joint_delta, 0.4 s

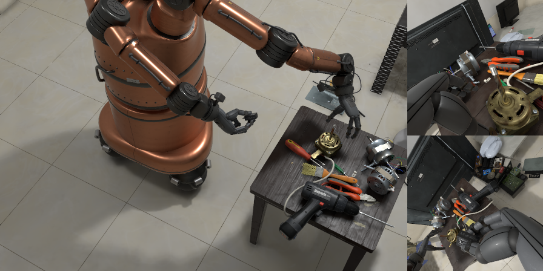R joints -41 100 36 49 1 34 45, 212 486 318, -85 49 -21, 47 49 -74, 7, tips 13 30 104, 20 50 106, 5 50 105, -9 36 47. L joints 87 90 -63 55 -43 -76 90, -52 710 91, 40 -10 -91, -34 -94 -5, 81, tips 13 10 103, 17 -79 107, 3 -90 105, -11 -90 102. Torso joints 9. Camera 1039 821 1460, -50 -30 -81, -48 88 -2

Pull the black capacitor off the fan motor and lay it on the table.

R500500500500500500500493t507541472i495472484m499477485r500500500 L506496498495496497504500t500501500i501490497m500500500r500500500
